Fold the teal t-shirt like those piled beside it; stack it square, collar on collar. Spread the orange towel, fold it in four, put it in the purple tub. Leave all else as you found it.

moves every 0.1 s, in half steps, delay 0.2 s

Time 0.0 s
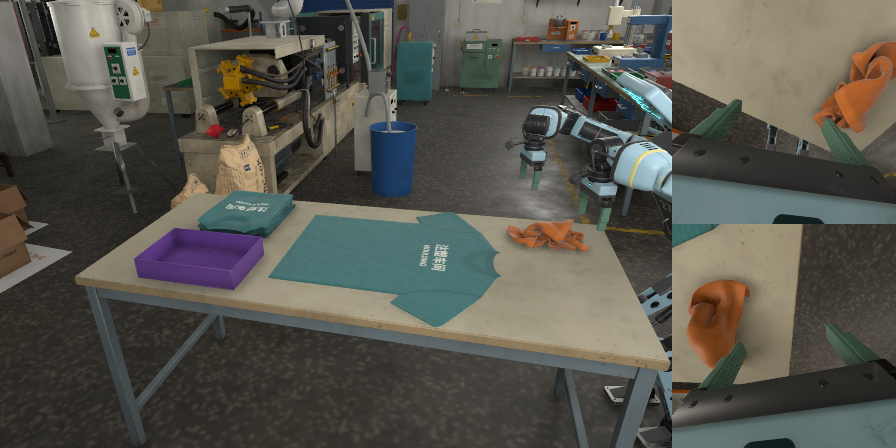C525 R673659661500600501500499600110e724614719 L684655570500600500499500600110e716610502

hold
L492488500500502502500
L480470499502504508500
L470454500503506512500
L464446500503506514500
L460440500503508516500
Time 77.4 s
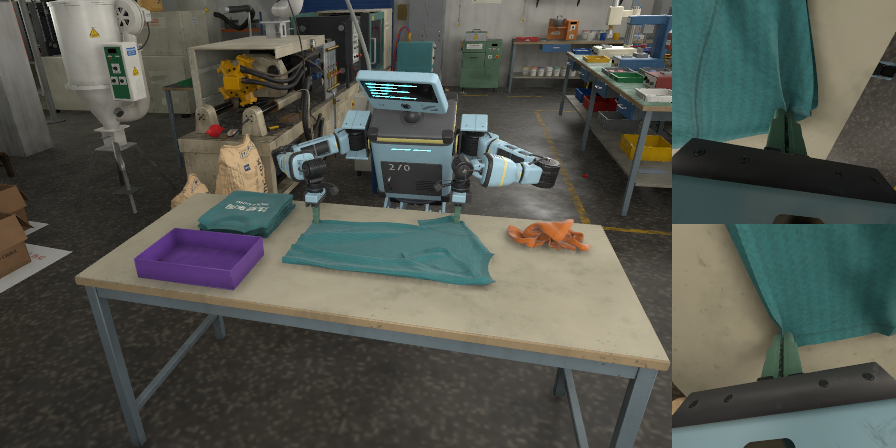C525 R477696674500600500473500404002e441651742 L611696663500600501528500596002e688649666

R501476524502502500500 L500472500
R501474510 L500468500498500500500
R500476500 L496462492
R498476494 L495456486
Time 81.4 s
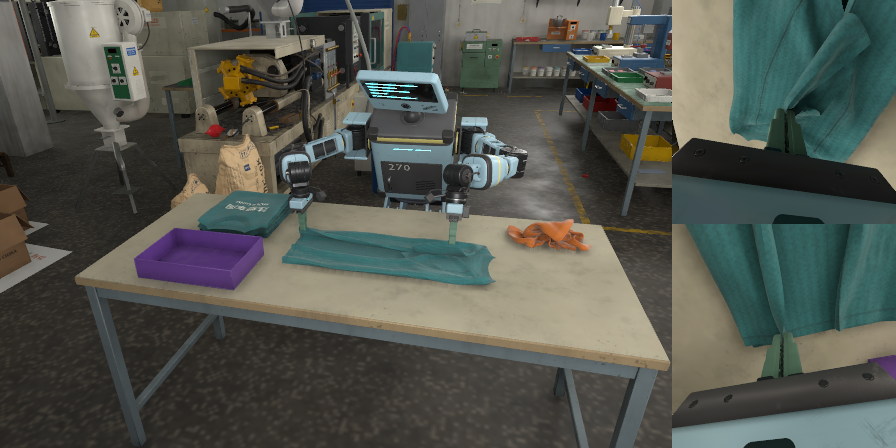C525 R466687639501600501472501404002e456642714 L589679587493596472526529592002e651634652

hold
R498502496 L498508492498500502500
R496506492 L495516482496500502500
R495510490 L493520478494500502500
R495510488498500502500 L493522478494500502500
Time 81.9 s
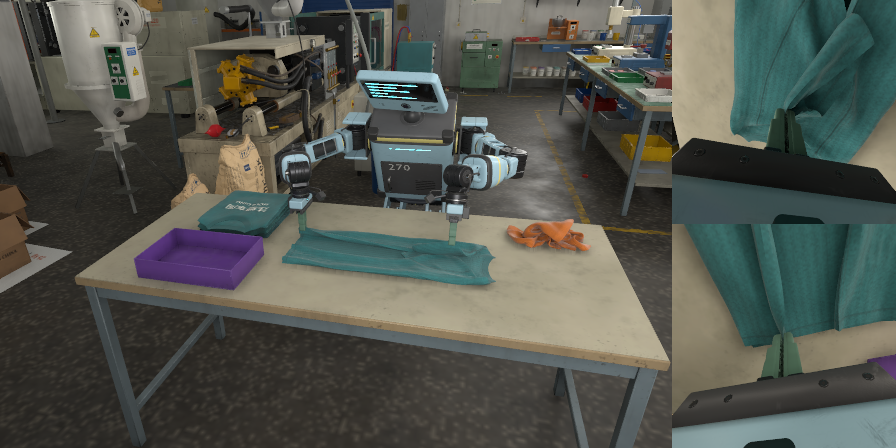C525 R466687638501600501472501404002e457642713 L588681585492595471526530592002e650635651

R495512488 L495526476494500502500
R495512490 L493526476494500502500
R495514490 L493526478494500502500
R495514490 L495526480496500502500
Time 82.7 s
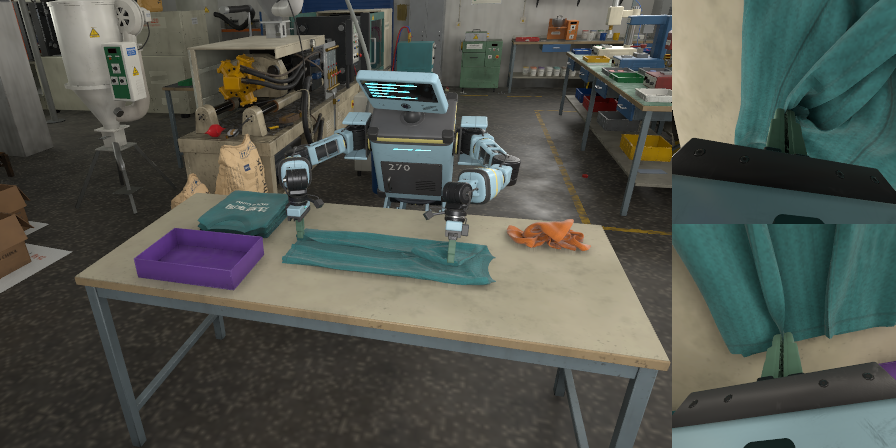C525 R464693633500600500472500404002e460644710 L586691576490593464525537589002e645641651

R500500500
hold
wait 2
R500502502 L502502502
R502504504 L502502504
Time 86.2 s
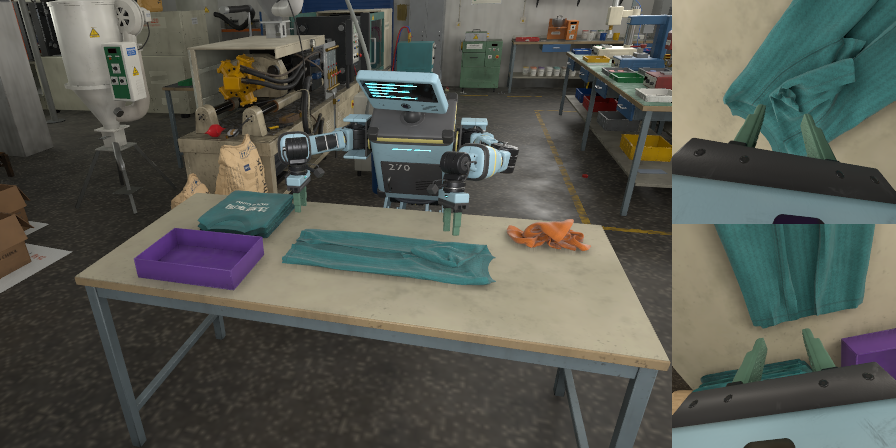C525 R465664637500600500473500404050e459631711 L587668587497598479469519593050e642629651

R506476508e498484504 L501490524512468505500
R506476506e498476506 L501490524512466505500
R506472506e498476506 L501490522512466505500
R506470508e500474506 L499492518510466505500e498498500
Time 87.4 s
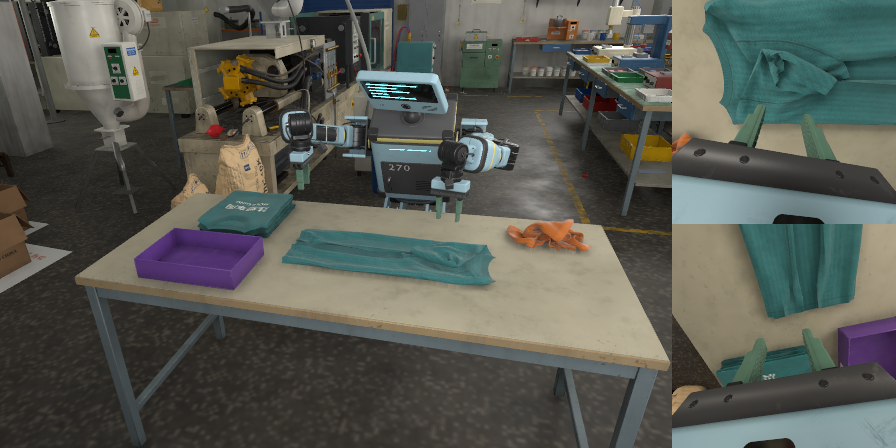C525 R469645642500600500473500404050e460614714 L586662599500600495410502543050e642626652

R506470506 L497498510502468500500
R506472506 L497498510502468500500
R506472508 L497498510504470502500
R504474508 L496498508504472502500
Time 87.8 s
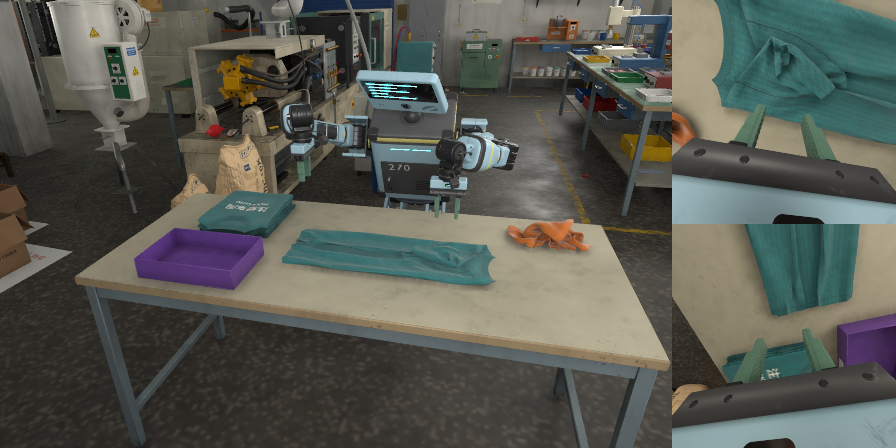C525 R470638643500600500473500404050e461611715 L586662601501600497401501517050e642626652

R504476506 L496498506502472500500
R506476506 L496500506502474500500
R506476506 L498500506502476500500
R504478506 L498500506504476500500
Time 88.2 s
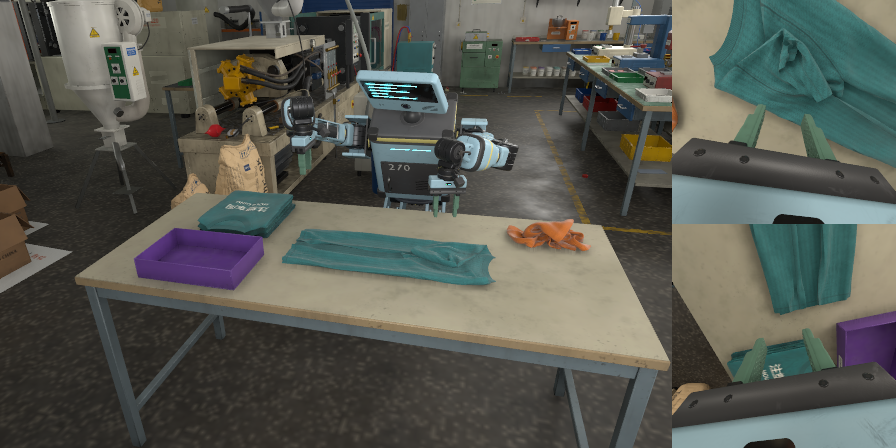C525 R471633645500600500473500404050e462609715 L585661603500600499400500499050e641627651

R504482506 L496500504502480500500
R502490504 L498500502502488500500
hold
hold
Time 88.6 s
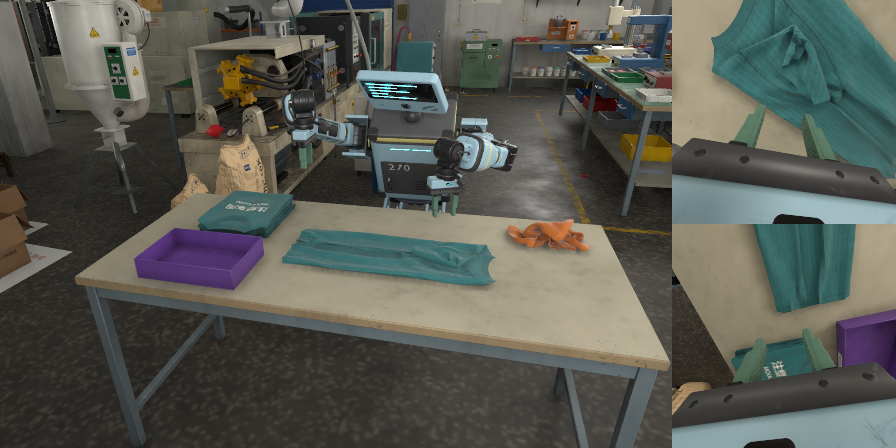C525 R472629646500600500473500404050e462607715 L584661603500600500401500484050e640627651

R500500500
hold
B503496493
B509490482
B515483469
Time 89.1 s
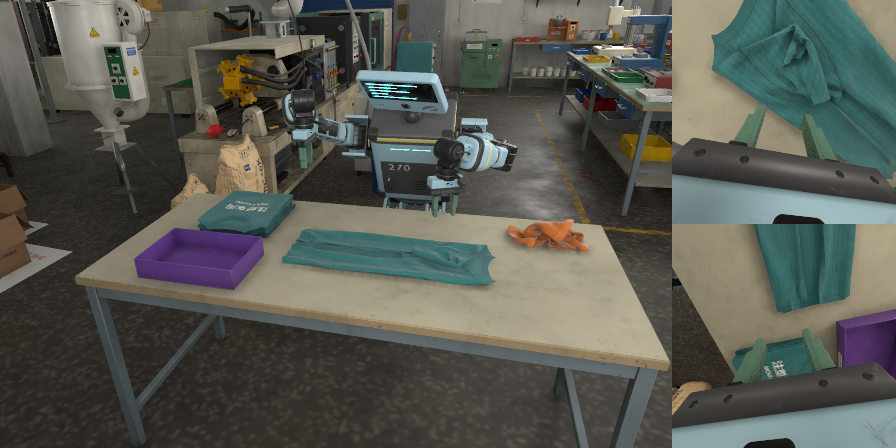C525 R471628647500600500472500404050e461607716 L583661603500600501401500485050e639627651

B520476458
B524471449
B527468444
B528466439
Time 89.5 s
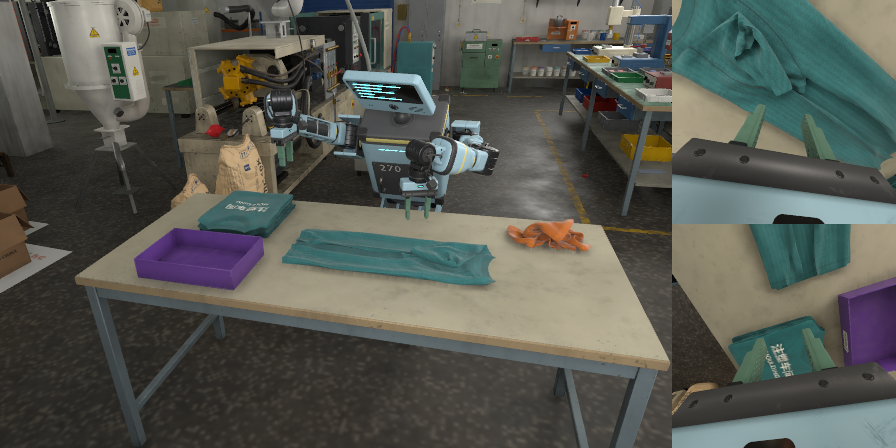C525 R445629656500600500461500408050e444607726 L551661600500600501400500497050e613627640

B529465438
B528466440
B525469446
B521474454
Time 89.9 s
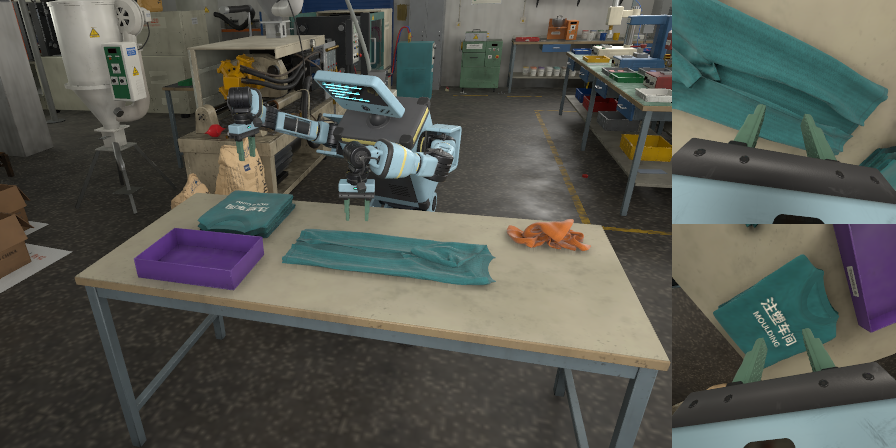C525 R407629677500600500444500417050e420607746 L501661602501600501401501515050e570627630

B517479463
B512486474
B506493487
hold
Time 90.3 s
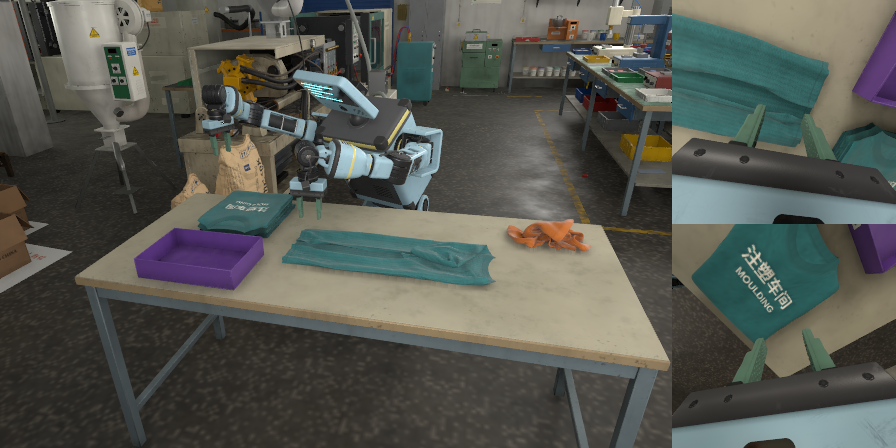C525 R386629694500600500435500424050e407607761 L471661608501600500404501527050e542627628

R506496498
hold
hold
hold
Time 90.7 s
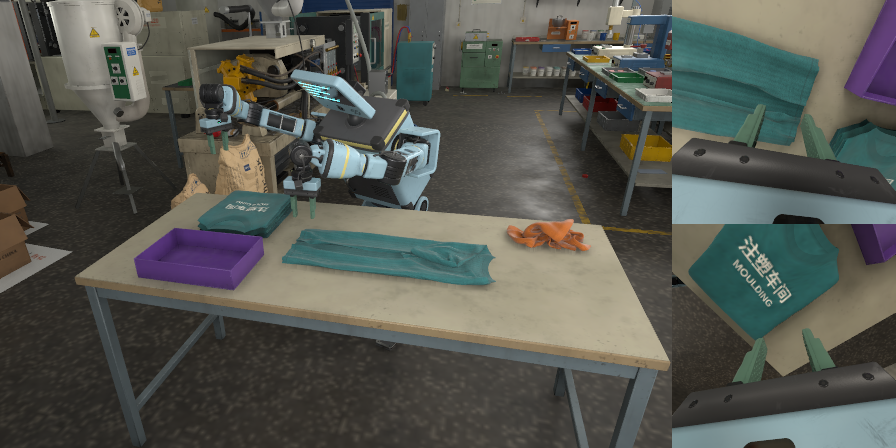C525 R386629694500600500435500424050e407607761 L470661608500600500404500527050e541627628

hold
hold
R525506487500508500500e504490502 L498500498
R549514473500518500500e506488498 L494502496
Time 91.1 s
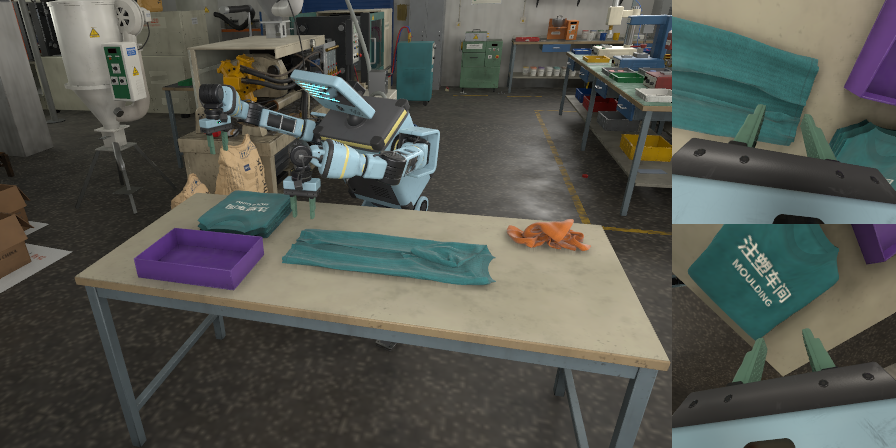C525 R386629694500600500435500424050e406607761 L470661608500600500404500527050e541627628

R562518465500522498500 L494502494498500500500
R564522463500522498500 L494504494
R568528461500524498500 L492506494498500498500
R572530462500526498497 L490508493498500498497
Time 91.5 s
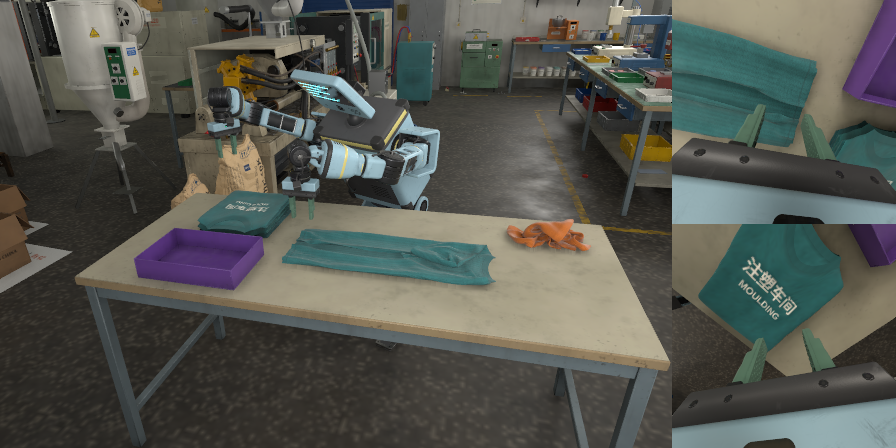C525 R400633687500600500423500437050e407606759 L469662607501600499404501527050e539627629

R574532460500528498500e509504474 L490510491498500500500
R576536458500530498500e512504471 L490514493498500500500
R576540458500530498500e514504465 L490516493498500500500
R576544456500532498500e516506463 L488516493498500500500
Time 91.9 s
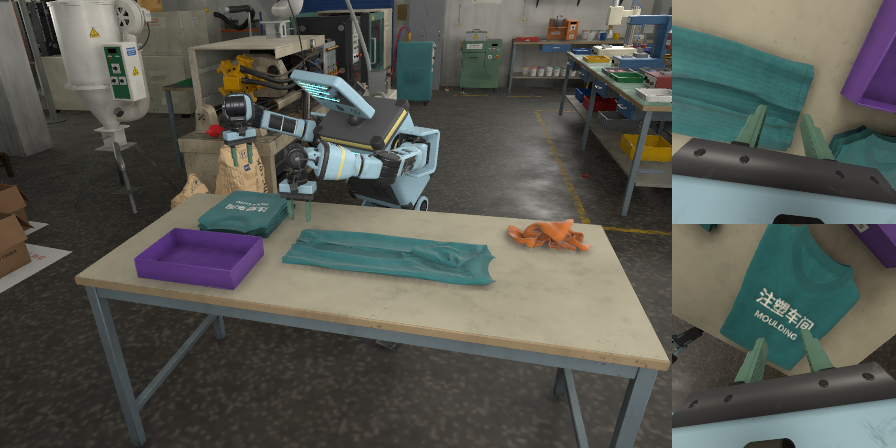C525 R416641678501600500411501455047e409608753 L466664606502600498404502527047e537627630

R574546458500532496500 L488516491498500500500
R576548458500532496500 L486518493498500500500
R574550458500532498500 L486520493498500500500
R572552460500532498500 L486520493498500498500
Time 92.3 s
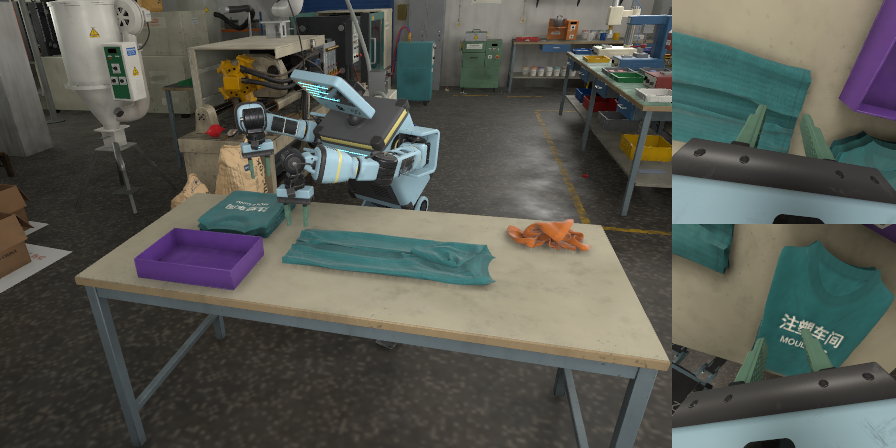C525 R431650670503600500403503475047e413610744 L464668604502600497404503527047e534629632

R570552462500528498500e524516459 L488522493498500498500
R568554463500526496500e526514459 L488524495496500498500
R564556463500524496500e526518461 L488528495
R560560465498524496500 L486532495498500498500
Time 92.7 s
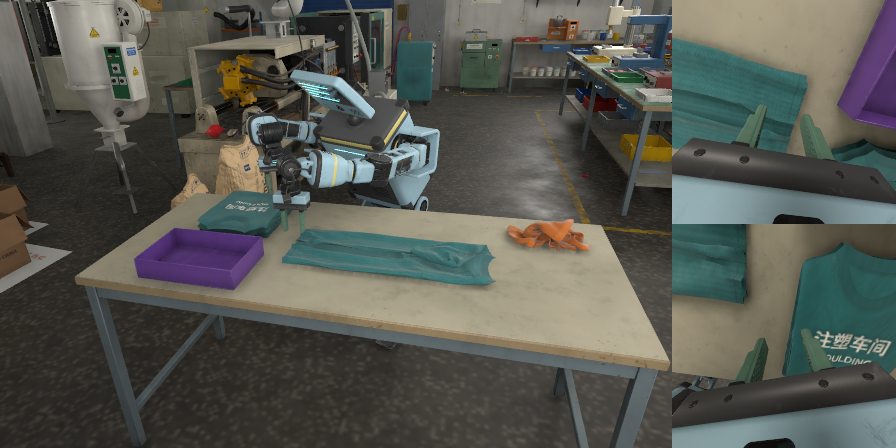C525 R448663660504600500400504499047e419614734 L461673603504600495404505527047e530630634

R558564467500522496500 L484536495
R554560471500520496500 L484536495498500498500
R549558473500520496500 L488536495498500498500
R545558474500518498500 L488536495498500498500
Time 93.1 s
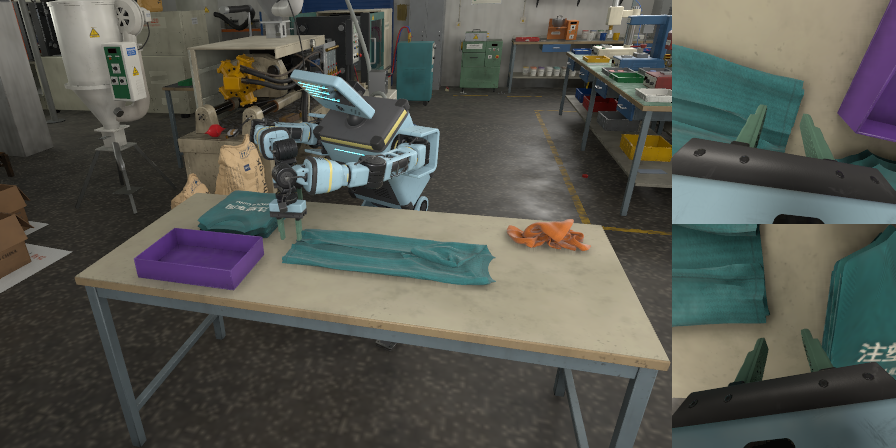C525 R459675654506600499401507513047e425620726 L458680602505600494404506527047e525633638

R541556476500516498500e528524471 L488534497498500498500
R535548480498514498500 L490530497498500498500
R521528489498508498500 L494518498
hold
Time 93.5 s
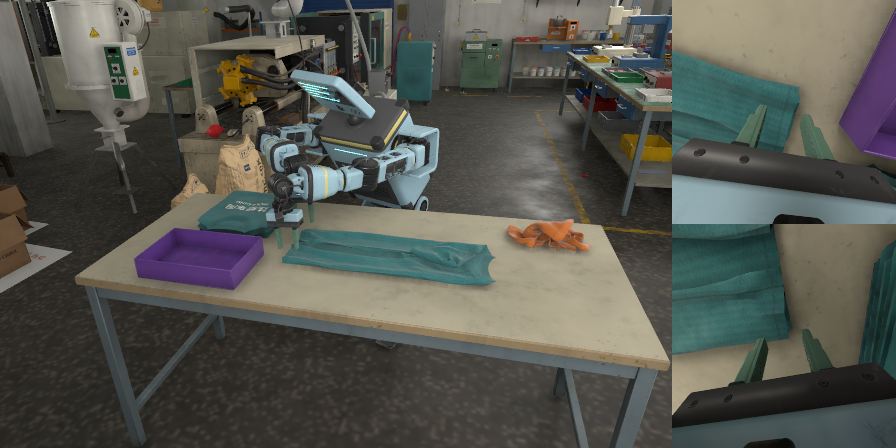C525 R469688649508600498404508527047e430626719 L456688601507600493404509527047e520636642

R500500500
R500500500500500500500
L500500500
R496508498 L500508500
R494516496 L500516500
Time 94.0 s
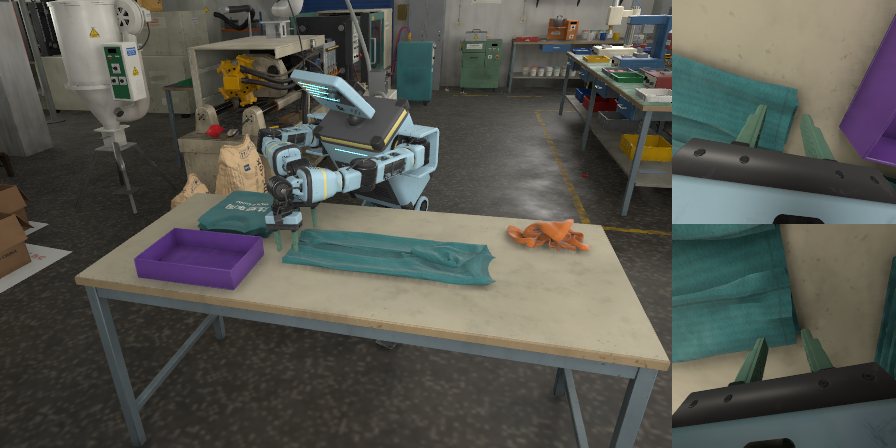C525 R469688649508600498404509527047e431626719 L456688601507600493404508527047e519637642

R494524496 L498522500
R494524494 L498524500
R494522494 L498522502498498500500
R494520496500502500500 L498518502
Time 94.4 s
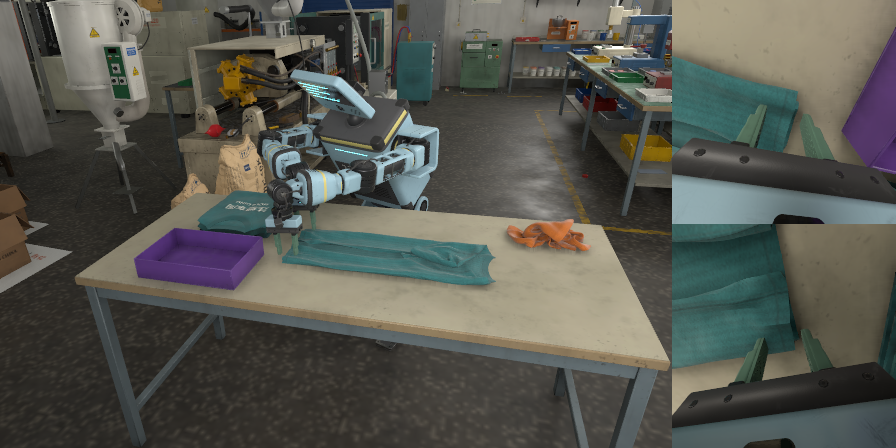C525 R468693648508600498404509527047e431629719 L456693601507600493404509527047e519639642

L500510500500500500500
R498504500
hold
hold
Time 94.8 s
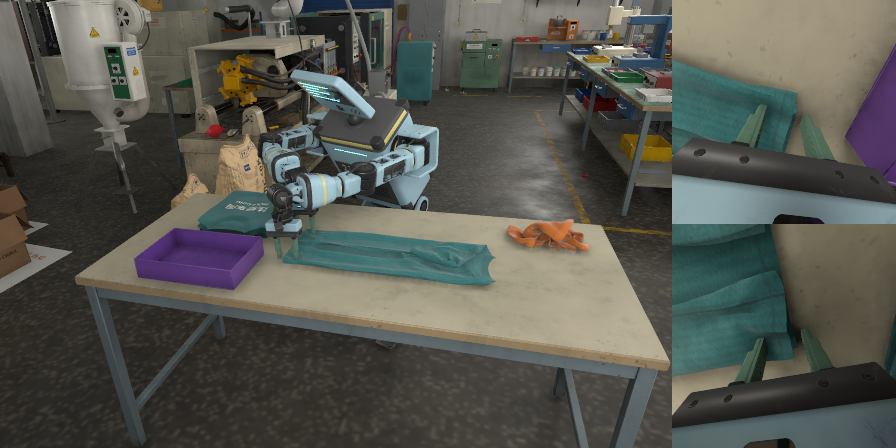C525 R467695647508600498404509528047e431631718 L455695601507599492404509527047e519640642

R500502500 L500502500
R500504500 L500504500
R500506500
R500506500 L500504498
R500506500 L500506498
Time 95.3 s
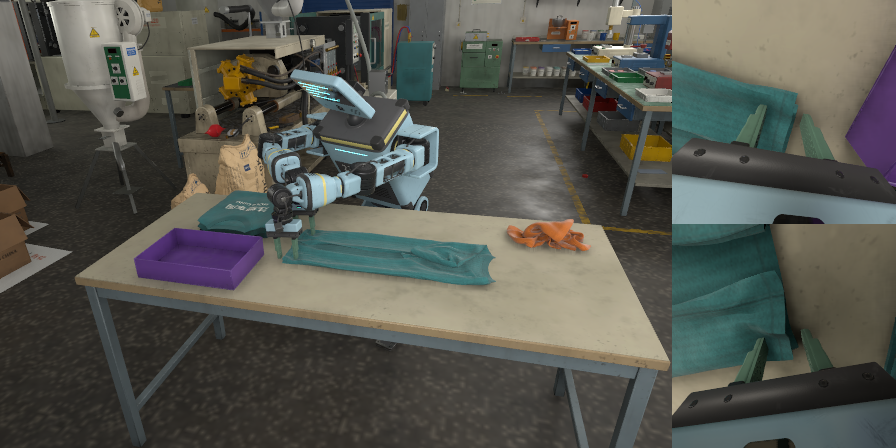C525 R467696647508600498404509528047e431631718 L455695601507599492404509527047e519641642

R502508500
L500504500
hold
R500506500500500498494 L500506500500500500494
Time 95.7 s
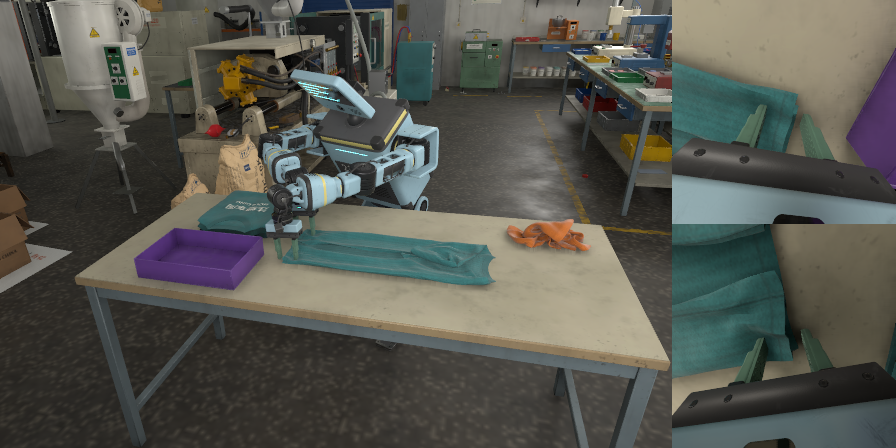C525 R467696647508600498404508528047e431631718 L455696601507599492404509526047e519641643

hold
L500506498
hold
R502506500500500500494 L500506498500500500494
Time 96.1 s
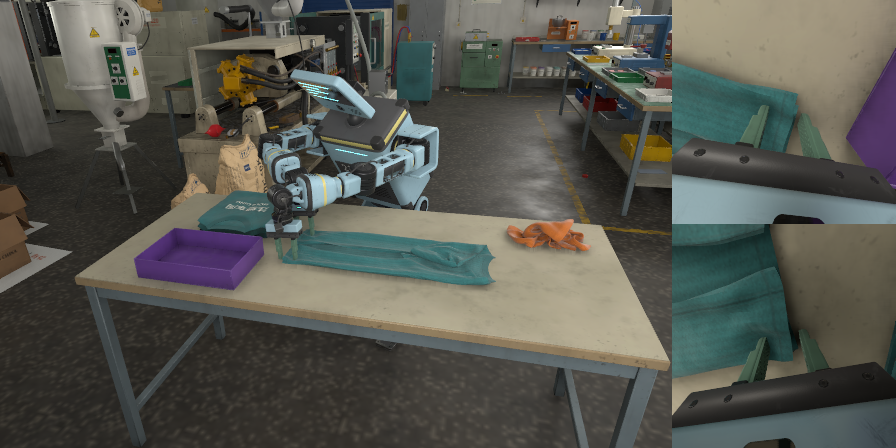C525 R467696647508600497404509528041e431632718 L455696601507599492404509526041e519641643

hold
R500506500500500500494 L498508500500500500494
hold
R498508500
